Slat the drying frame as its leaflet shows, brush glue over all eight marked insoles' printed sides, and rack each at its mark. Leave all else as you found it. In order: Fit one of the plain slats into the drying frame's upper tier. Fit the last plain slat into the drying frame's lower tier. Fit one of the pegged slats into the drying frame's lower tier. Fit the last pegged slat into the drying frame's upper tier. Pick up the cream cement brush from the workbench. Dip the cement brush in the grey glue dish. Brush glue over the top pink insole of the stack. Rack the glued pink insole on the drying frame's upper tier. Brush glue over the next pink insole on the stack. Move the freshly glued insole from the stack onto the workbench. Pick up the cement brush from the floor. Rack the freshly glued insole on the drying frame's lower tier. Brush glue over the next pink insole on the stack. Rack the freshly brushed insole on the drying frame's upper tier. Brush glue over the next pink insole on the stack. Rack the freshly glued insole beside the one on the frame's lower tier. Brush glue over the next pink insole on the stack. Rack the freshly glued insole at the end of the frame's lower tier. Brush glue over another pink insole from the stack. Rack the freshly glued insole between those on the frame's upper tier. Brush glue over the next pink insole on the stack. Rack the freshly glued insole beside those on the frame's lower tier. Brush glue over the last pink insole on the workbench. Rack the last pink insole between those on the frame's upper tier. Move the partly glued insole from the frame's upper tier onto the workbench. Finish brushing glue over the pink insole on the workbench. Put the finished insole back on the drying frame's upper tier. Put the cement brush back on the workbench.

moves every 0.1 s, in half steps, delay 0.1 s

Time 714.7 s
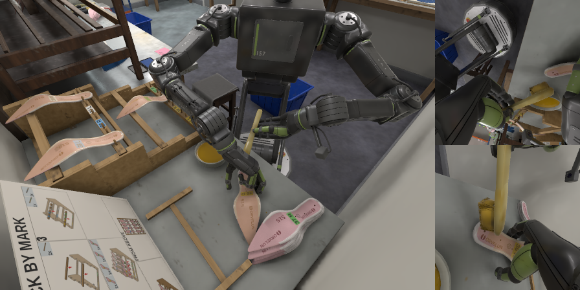C548 R515643334489591459598503479064t513509624i521588625m504588625r490540566l478539560e455594418 L529620369404523518471416455003t512461623i521444627m504442626r488443621l472435610e635601380

hold
hold
hold
hold
hold
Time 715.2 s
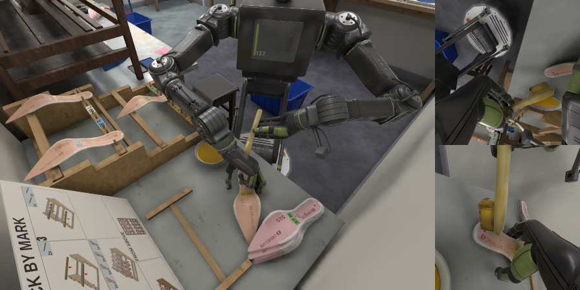C548 R515643334489591459598503479064t513509624i521588625m504588625r490540566l478539560e455594418 L529620369404523518471416455003t512461623i521444627m504442626r488443621l472435610e635601380

hold
hold
hold
hold
hold
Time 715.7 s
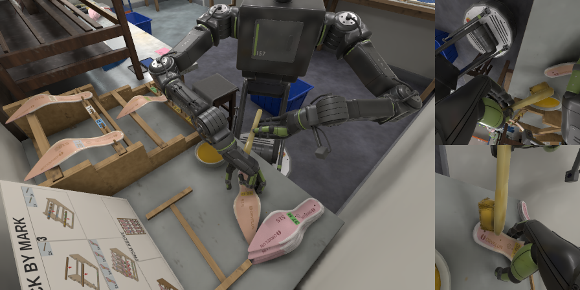C548 R515643334489591459598503479064t513509624i521588625m504588625r490540566l478539560e455594418 L529620369404523518471416455003t512461623i521444627m504442626r488443621l472435610e635601380

hold
hold
hold
R500498503500498500500 L502498504
R505498504500492500500 L506498511
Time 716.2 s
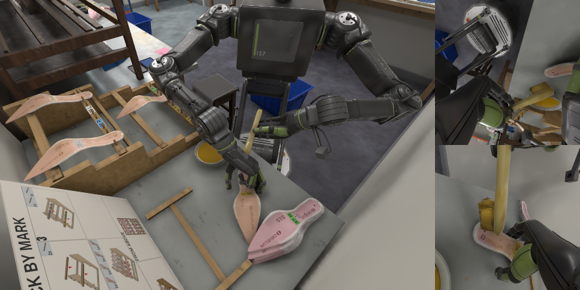C548 R515643334489591459598503480064t513509624i521588625m504588625r490540566l478539560e455594418 L529620369404523518471416455003t512461623i521444627m504442626r488443621l472435610e635601380

R510498504500484500500 L512498516498500499500
R514496505500474500500 L515500519
R517496504502468501500 L514500517497500500500
R514498505500474500500 L509500511
R510496504500482500500
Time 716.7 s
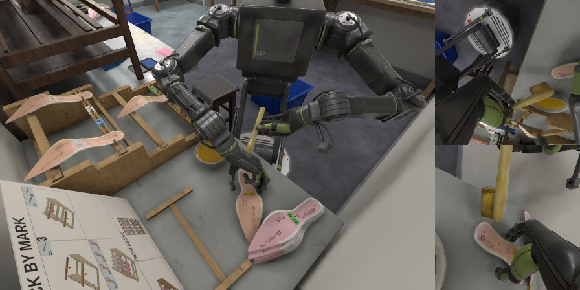C548 R519643335499591459600503502064t513509624i521588625m504588625r490540566l478539560e459595415 L532620373404524517471415456003t512461623i521444627m504442626r488443621l472435610e639601381

R503498503
hold
hold
hold
hold
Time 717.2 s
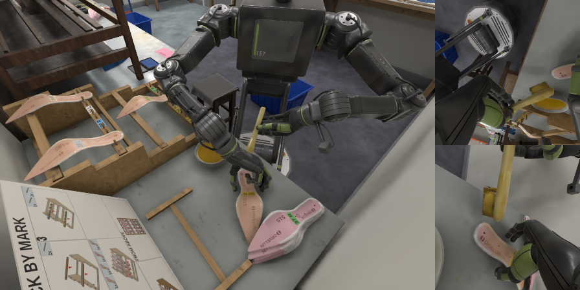C548 R519643335500591459600503506064t513509624i521588625m504588625r490540566l478539560e459595415 L532620373404524517471415456003t512461623i521444627m504442626r488443621l472435610e639601381

hold
hold
hold
hold
hold
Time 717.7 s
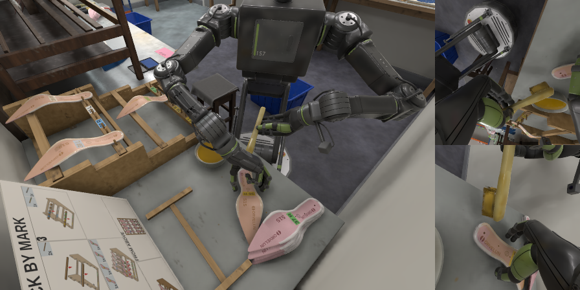C548 R519643335500591459600503506064t513509624i521588625m504588625r490540566l478539560e459595415 L532620373404524517471415456003t512461623i521444627m504442626r488443621l472435610e639601381

hold
hold
hold
hold
hold
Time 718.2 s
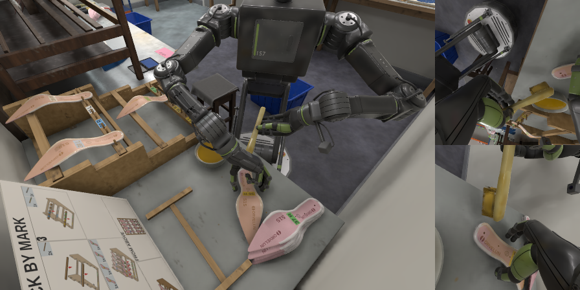C548 R519643335500591459600503506064t513509624i521588625m504588625r490540566l478539560e459595415 L532620373404524517471415456003t512461623i521444627m504442626r488443621l472435610e639601381

hold
hold
hold
hold
hold
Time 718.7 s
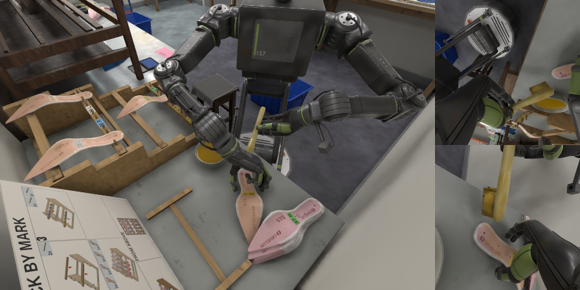C548 R519643335500591459600503506064t513509624i521588625m504588625r490540566l478539560e459595415 L532620373404524517471415456003t512461623i521444627m504442626r488443621l472435610e639601381

hold
hold
hold
hold
hold
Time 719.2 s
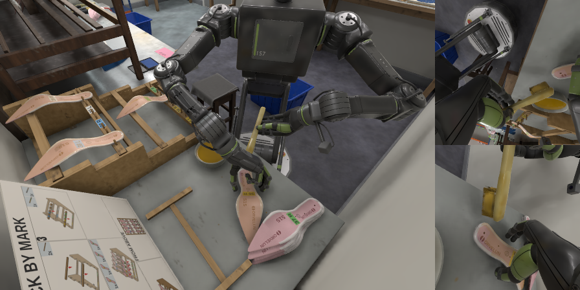C548 R519643335500591459600503506064t513509624i521588625m504588625r490540566l478539560e459595415 L532620373404524517471415456003t512461623i521444627m504442626r488443621l472435610e639601381

hold
hold
hold
hold
hold
